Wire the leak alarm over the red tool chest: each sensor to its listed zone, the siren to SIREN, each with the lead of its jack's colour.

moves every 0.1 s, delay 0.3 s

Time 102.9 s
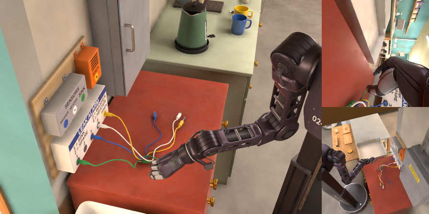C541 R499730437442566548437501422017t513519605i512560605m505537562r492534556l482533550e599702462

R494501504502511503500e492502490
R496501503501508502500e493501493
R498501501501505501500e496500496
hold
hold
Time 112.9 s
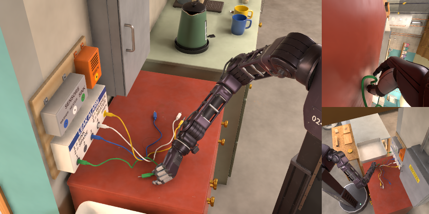C541 R499744441420560495506500400016t513520604i513559606m505537562r492534555l482533550e571678502

R494499503t500504500i501494500
R498499501500498499500t500504500i501493500
Rt500502500i501494500
Rt500506498i501491497m500500499
Rt501514495i502485493m500500497r500500498l500500498
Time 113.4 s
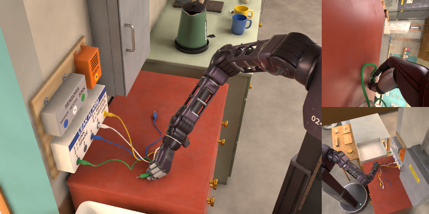C541 R493743443425566489515500401004t513526605i513550606m505537562r492534555l482533550e559670504

Rt501512496i502490495l501500498
Rt501509497i501493497m500500497r500500497
R501498498m500500497l501500498
R502491498r500500498
R502482499m500500497r500500498l500500498
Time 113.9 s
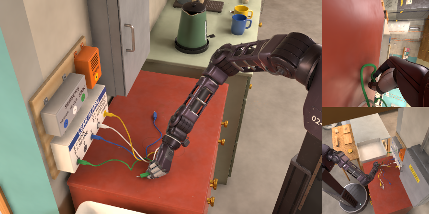C541 R494743443426566488516500401002t513527604i514547605m505537560r492534554l482533548e559669504

R499471500499502500500
R494461502498505501500m500500497r500500498l500500498
R484457506497509502500
R474455510496512503500m500500498r500500498l500501498
R468456512494514503500t502510497i502490496m500501498r500501498
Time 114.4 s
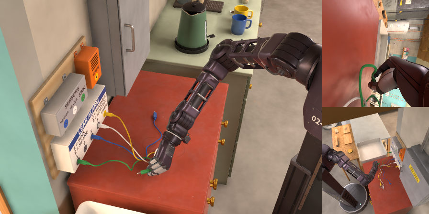C541 R494737443425566488515499401002t513527604i513547605m506537556r492534551l482533546e559665507

R466456512494514503500t502512496i502488495
R469456513495513503500t502514496i503486495l500501499
R471454514495512503500t502516495i503485494r500501499
R474452516496510502500t502517494i503483493
R477452516497508502500t502517493i501481491
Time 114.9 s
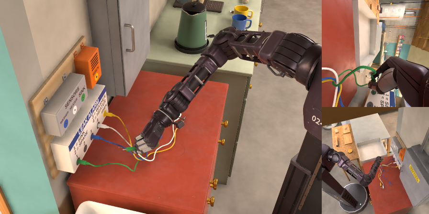C541 R481715449422562498495492400002t513527604i514547605m506538553r492534548l482534544e559657511

R481457514498506502500r499501499
R484461512498504502500i504482492e496477504
R485466511499503501500e498487502
R483469511499503501500e499493501
R481476510499503501500e494496498
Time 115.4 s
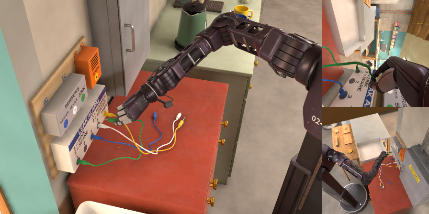C541 R469692457421560507480485403001t513529604i513547605m506538553r492535547l482535543e556645515

R479486508e489494496
R480494505e486495494
R484498503e488494495
R490499501e491496496
R496500500t502511497i502487495r500501500e496499498
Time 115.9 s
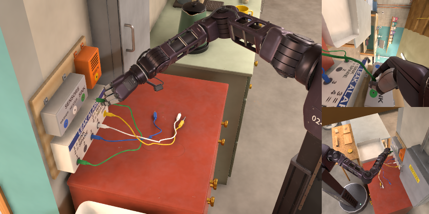C541 R460679462420559509476483404001t513529604i513547605m506538553r491536547l482535543e554640514

Rt502506498i501492497e498499499
hold
hold
hold
hold
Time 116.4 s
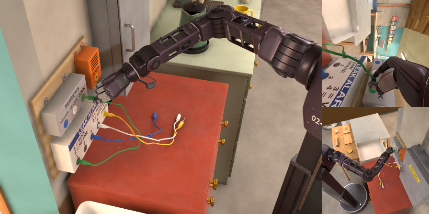C541 R455679464420559509476483404002t513528604i513547605m506538553r491536547l482535543e551639513

hold
R502500497
hold
hold
hold
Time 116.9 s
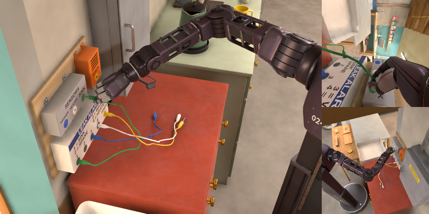C541 R455679464420559509476483404002t514527604i513547605m506538553r491536547l482535543e551639513

hold
Re502506500
Re503513499
R501499498e505520498
Rt499508498e505524496
Re505527494
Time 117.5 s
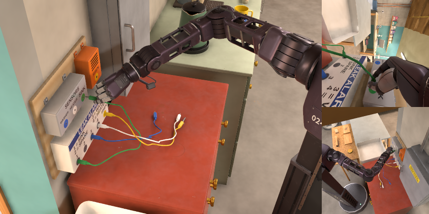C541 R455679464420559509476483404002t514527604i513547605m506538553r491536547l482535543e551640513

Re505530492
Re504531490
Re504533487
Re502525488
hold
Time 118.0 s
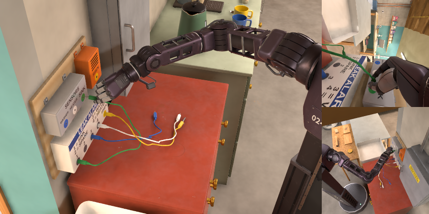C541 R455679464420559509476483405002t513527604i513547605m506538553r491536547l482535543e554652511

hold
hold
R500499498500500498500
R499500498499500497500
R499500498499501496500
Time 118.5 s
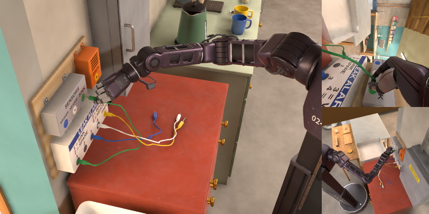C541 R455679463420559509476483404002t513527604i513547605m506538553r491536547l482535543e555662507

R498500498499501497500
R497499498
R496499499
R495500500
R495500501
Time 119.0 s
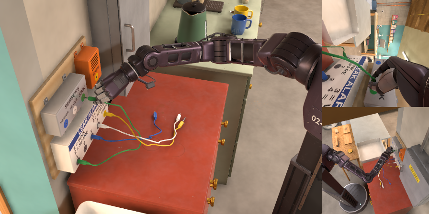C541 R454679463423563509475483405002t513527604i513547605m506538553r491536547l482535543e554661507

R495500501
R495500500500500500500t501510497
R494500500t501512496i502490496
R493500501t501513496i502488496
Rt499506498i501493497
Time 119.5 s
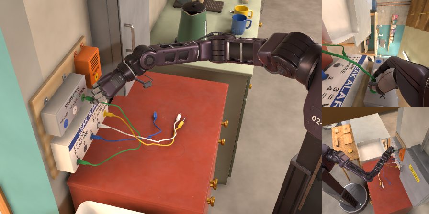C541 R452679464423563509475483405002t513527604i514546605m506538553r491536547l482535543e552660506

Rt499501500i500498499
Ri501497499
hold
Rt499503499
Rt499496502i499502502m500499510r500497509l501498507
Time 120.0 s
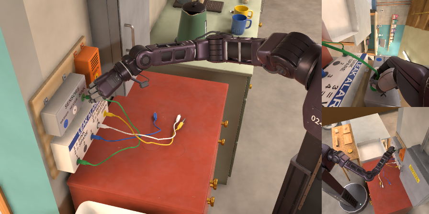C541 R450680464423563509474483405000t514533602i515541603m506538553r491536547l482535543e550659506

Rt499502500i499499500m500499509r500497508
R501499499t499496501i499501501m500499508
Rt499502499i500498499
Rt500507498i501493497m500500498r500501499l500500499
Rm500500497r500500497l500500498
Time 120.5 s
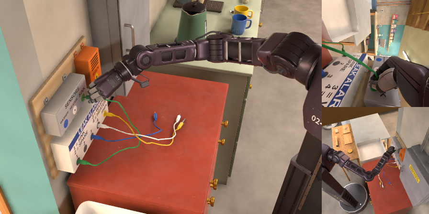C541 R450680464423563509474483405000t514530604i514542605m506537560r491534553l482533548e550659506

hold
Rm500500497r500500498l501500498
R505498498t500506498r500500498l501501498
R511497497t500507498i501494498m500500497r500500498
R521499495501498500500m500500497r500500498l500500498
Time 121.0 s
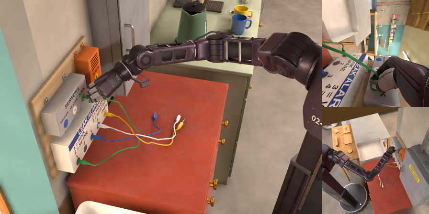C541 R450680464423563509474483405000t514532604i514540604m506536560r491534553l482533548e550659506

R532502491501495500500t500506498i501494498r500500498l500500498
R540510486503491501500t500507498i501493497m500500498r500501498
R544517481504486501500t501510497i502490496m500501498r500501498l500501498
R545525478505483501500t501512496i502489495
R543531477505482501500t501514495i502487494r500501499
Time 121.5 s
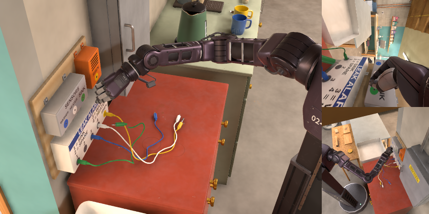C541 R457680463423563507477483404000t513532604i514541605m506537555r492534550l482533545e556661507

R538537478505482502500t502515494i502484492r500501499l500501499
R533543480504483501500t503517493i502483491m500500499
R527547482504485501500t502509497i501491496m500500498r500501498l500501499
R521549483503487501500t501501499i500499499m500501498r500501499
R518551484503489501500i500499499m500500501r500500501l501499501
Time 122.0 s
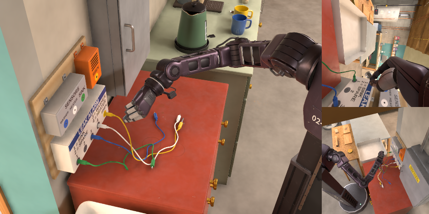C541 R478692453421561492504491400000t512533604i515540605m506538553r492535548l482535543e569667509

R516552485503489501500t501501499m500499503r500499503l501499502
R514549486503490501500m500499504l501499503
R512544488503491501500m500499503r500500502
R511540491502494500500t500500501i500502501m500500508r500499507l500498506
R509535493502496500500t500501501
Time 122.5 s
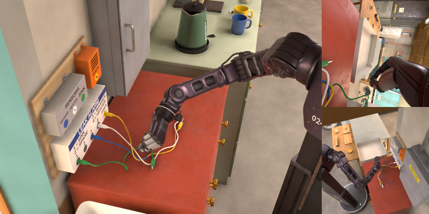C541 R489717445423560478525497403000t512532603i514541604m506537553r492535548l482535543e574678503

R506530495501497500500l500499504
R505525497t501503500
R503520498t501504500i500499500
R502515499t501503499i500496499
R502510499t502511496i502487495m500500498r500500498l500500498
